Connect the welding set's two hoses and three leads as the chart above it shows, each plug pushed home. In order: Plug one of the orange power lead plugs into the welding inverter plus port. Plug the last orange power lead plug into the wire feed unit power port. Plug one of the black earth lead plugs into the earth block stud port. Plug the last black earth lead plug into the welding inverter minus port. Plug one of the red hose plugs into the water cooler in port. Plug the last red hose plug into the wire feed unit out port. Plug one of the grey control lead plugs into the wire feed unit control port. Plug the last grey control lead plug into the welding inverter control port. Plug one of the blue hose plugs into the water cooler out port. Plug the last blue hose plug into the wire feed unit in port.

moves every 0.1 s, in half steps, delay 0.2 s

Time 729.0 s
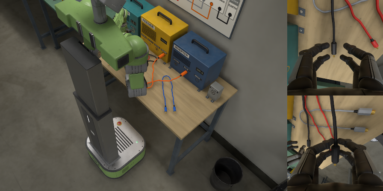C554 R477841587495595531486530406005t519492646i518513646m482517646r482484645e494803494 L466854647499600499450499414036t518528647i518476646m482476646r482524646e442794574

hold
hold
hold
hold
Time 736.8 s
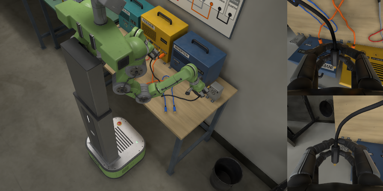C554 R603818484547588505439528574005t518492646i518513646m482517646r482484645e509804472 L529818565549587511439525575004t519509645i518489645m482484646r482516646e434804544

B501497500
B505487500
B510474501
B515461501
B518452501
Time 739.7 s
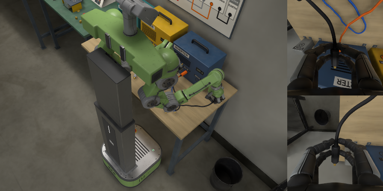C554 R626834484521598502433512573005t518493645i518514646m482517646r482484645e547803457 L568831544537592508436520574004t519509645i518489645m482484646r482516646e475805526

R446570554498500523500 L510540492496502510500
R474572544501500514500 L510534492496500510500
R502566534502500507500 L508528494498500509500
R520544529 L507524495499502507500
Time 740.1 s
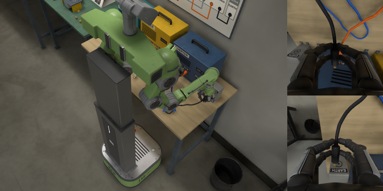C554 R614848496503600500432502573005t518493645i518514646m482517646r482484645e547805459 L571840542530595505435516574004t519509645i518489645m482484646r482516646e480806527

R522520526 L504520496499502504500
R515504516501498499500 L500510497
L496502499499500501500
L496498499
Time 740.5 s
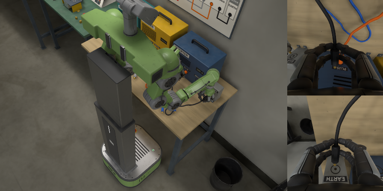C554 R618856502501600500432501573005t518493645i518514646m482517646r482484645e551808462 L573845542526597504434514574004t519509645i518489645m482484646r482516646e483806527

R499496499
hold
hold
hold
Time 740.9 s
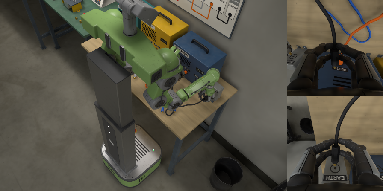C554 R618856502501600500432501573005t518493645i518514646m482517646r482484645e552808462 L572845541525597504434514574004t519509645i518489645m482484646r482516646e483806527

hold
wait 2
R496498502 L497498500
L499498501
hold
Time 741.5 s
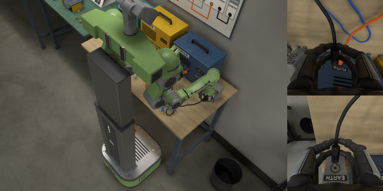C554 R618856502501600500432501573005t518493645i518514646m482517646r482484645e552808462 L572845541525597504434514574004t519509645i518489645m482484646r482516646e483806527

hold
hold
R509500505500492500500
R519500512499486501500
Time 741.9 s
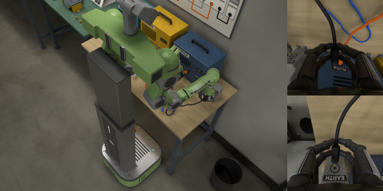C554 R618856502501600500432501573005t518493645i518514646m482517646r482484645e552808462 L573845542525597504434514574004t519509645i518489645m482484646r482516646e484806527

R520500513
R515500511
R509498508
R506496508
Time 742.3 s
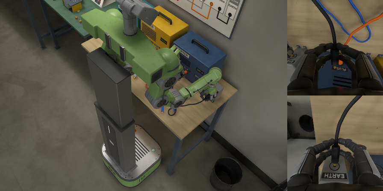C554 R622857504500600500427500569005t518493645i518514646m482517646r482484645e556807465 L573845542525597504434514574004t519509645i518489645m482484646r482516646e484806527

R503496506
hold
hold
hold
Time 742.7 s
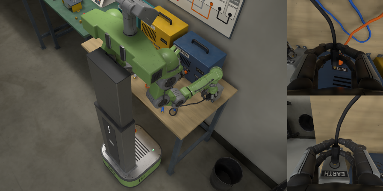C554 R623857506501600500427500569005t518493645i518514646m482517646r482484645e558806466 L572845542525597504434514574004t519509645i518489645m482484646r482516646e484806527

hold
R506498508
R513498515
R519498520
R521498519
R516496515501498499500
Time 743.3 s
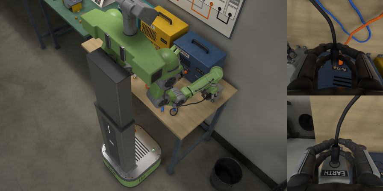C554 R624857507500600500428500569005t518493645i518514646m482517646r482484645e559806467 L572845542525597504434514574004t519509645i518489645m482484646r482516646e484806527

Rr500539476
R504498504
R500496500
R496498499
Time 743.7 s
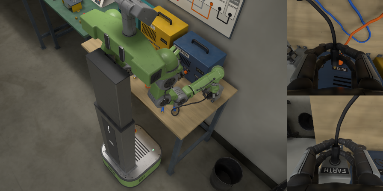C554 R626857508500600500427500569005t518493645i518514646m482517646r482484645e561805468 L572845541525597504434514574004t519509645i518489645m482484646r482516646e484806527

R494498497
R494498497
R494498497
hold
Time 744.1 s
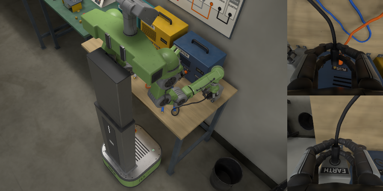C554 R626857508501600500427500568005t518493645i518514646m482517646r482484645e560806468 L573845542525597504434514574004t519509645i518489645m482484646r482516646e484806528

hold
R496498499t500525484i500461474m500461476r500536479
R497498500t500509494i500479489m500478490r500519492
Rt500489500i500503498m500501499r500498500
R496494499t500482501i500512500m500509500r500490501
R487474491t500480503i500515501m500511501r500490502
